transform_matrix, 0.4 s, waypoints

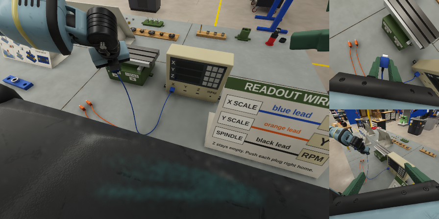R 353 -125 493, 52 74 -44, 85 -50 16, 110. L 448 341 237, 37 33 -87, 67 -74 0, 23. Base. Head 17 54. Camera 78 22 575, 57 18 -80, 30 -95 0
right matrix: 0.103 0.850 0.516 0.353 0.454 -0.502 0.736 -0.125 0.885 0.158 -0.438 0.493; gripper: 0.110
left matrix: 0.648 0.669 0.365 0.448 0.582 -0.744 0.330 0.341 0.492 -0.001 -0.871 0.237; gripper: 0.023
base: 0.000 0.000 0.000
head: 0.305 0.934

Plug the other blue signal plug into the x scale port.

right matrix: 0.106 0.849 0.518 0.354 0.458 -0.504 0.732 -0.125 0.883 0.159 -0.442 0.492
left matrix: 0.803 0.272 0.530 0.521 0.230 -0.962 0.145 0.402 0.549 0.005 -0.836 0.174; gripper: 0.000
